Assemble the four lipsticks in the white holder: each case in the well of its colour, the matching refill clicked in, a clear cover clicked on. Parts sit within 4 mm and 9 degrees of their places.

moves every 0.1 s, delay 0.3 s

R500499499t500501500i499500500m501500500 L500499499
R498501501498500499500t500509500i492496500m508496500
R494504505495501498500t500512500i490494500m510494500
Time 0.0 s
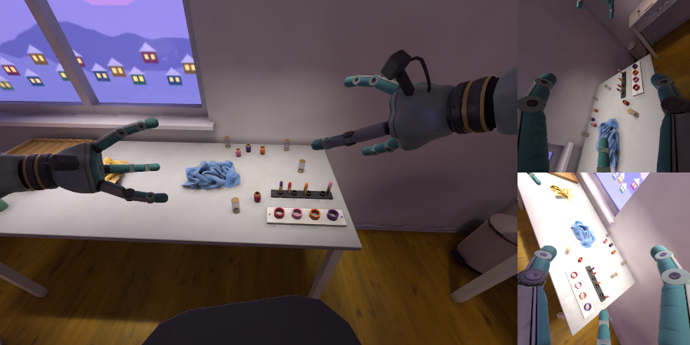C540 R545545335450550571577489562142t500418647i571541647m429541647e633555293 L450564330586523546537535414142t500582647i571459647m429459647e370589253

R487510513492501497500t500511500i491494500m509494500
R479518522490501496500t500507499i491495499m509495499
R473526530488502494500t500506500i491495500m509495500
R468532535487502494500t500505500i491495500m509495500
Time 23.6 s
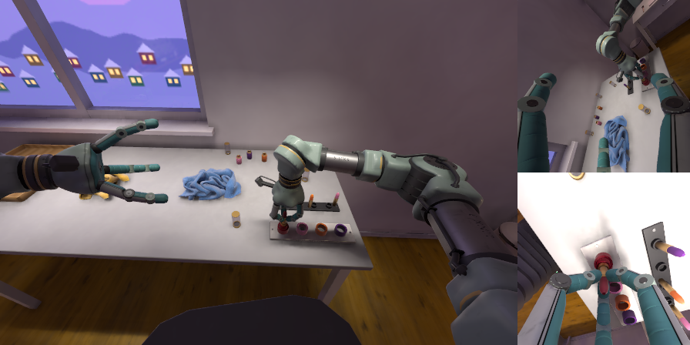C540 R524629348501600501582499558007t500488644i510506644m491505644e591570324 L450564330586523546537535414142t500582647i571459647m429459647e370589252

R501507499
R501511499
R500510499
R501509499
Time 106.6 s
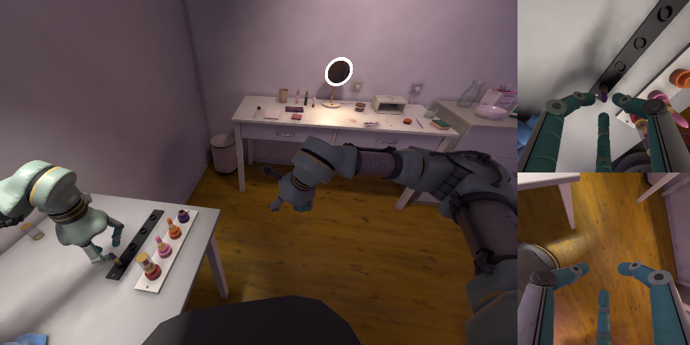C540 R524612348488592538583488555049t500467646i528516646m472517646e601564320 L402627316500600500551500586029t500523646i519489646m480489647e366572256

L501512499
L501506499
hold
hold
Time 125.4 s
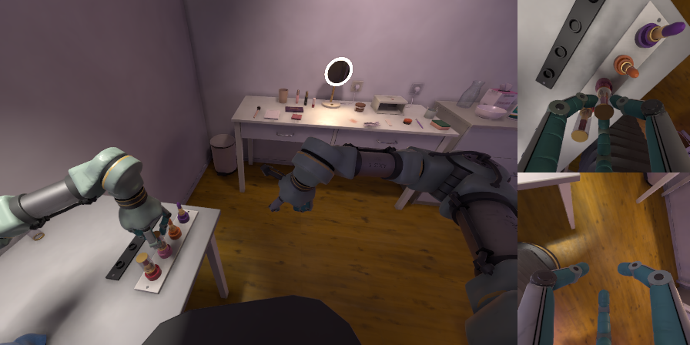C540 R524612348487592538583488555049t500467646i528516646m472517646e601565320 L432625326501600500550500587020t500518645i515491645m484491645e380574279

L501502499
L501505499
L500510499
L500514499t500473483i467520474m534521472
L499516499
L499518499i466519473m534519473
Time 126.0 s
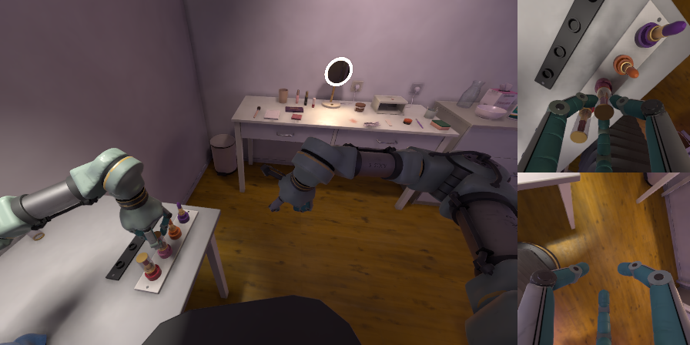C540 R524612348487592538583488555049t500467646i528516646m472517646e601565320 L433625326501600500550499587020t500518645i515491645m484491645e380574279

L499518498
L499517498
hold
hold
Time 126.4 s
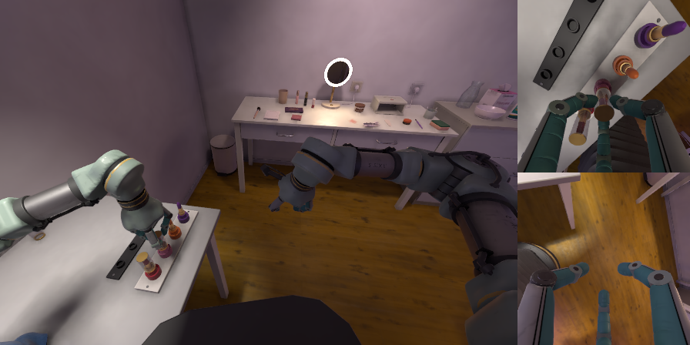C540 R524612348487591538583488555049t500467646i528516646m472517646e600565321 L432626327501600501550499587020t500518644i515491644m484491644e379575280

L499508498t500486493i481511489m519512489
L499500498t500501500i499500500m501500500
L499499498t500501500i501500500m499500500
Lt500502500i502499500m499499500
L500498498t500503500i502499500m498499500
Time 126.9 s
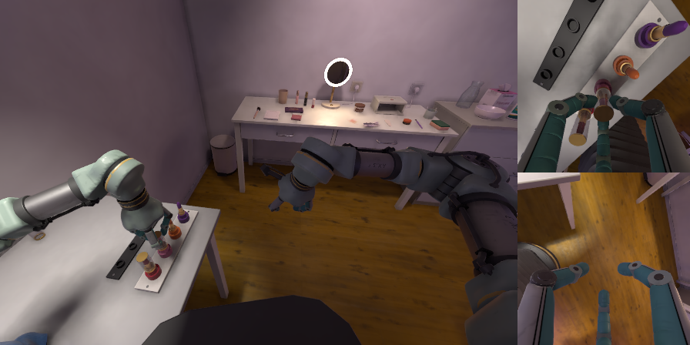C540 R524612349487592538583488555049t500467646i528516646m472517646e600565321 L432626327501600501550499587021t500518644i515490644m484490644e379575280

L500495498t500507501i506497501m495497501
L500489498t500508501i507496501m493496501
L500484498t500506502i506497501
L498481497502496501500i504498501m497498501
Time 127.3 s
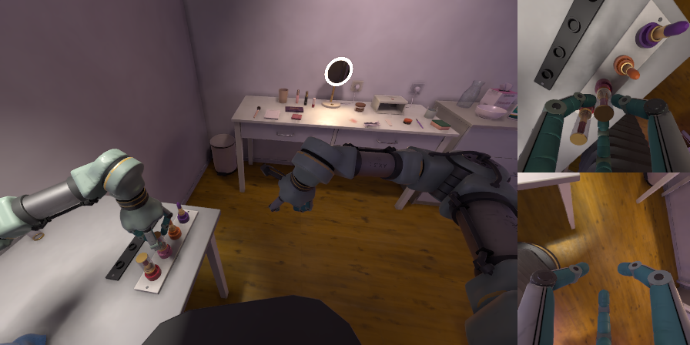C540 R524612348487592538583488555049t500467646i528516646m472517646e601565320 L433626326501600500550500587027t500522644i518489645m481489645e380574279

L495480496504493501500t500502501m498500501
L487481492507490502500
L480483488508488502500
L473486484509487502500
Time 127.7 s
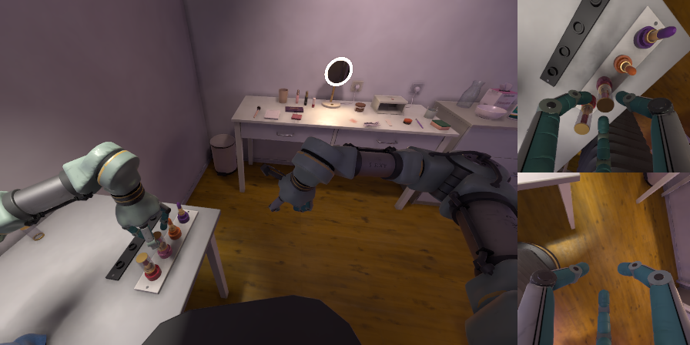C540 R524612348487592538583488555049t500467646i528516646m472517646e601565320 L432621325500600501547499588042t500529646i525485646m475485646e379572279

L470489483509486502500
L468492482509485502500
L468494482509484503500
L468495482509484503500
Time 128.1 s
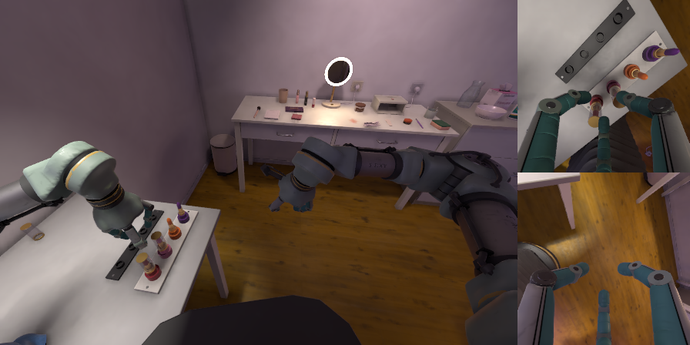C540 R524612348487592538583488555049t500467646i528516646m472517646e601565320 L424615321497599511534490594043t500530646i525485646m474485647e374569272

L468496482509483503500
L468496482510483502500
L468497482509482502500
L468498482509482502500
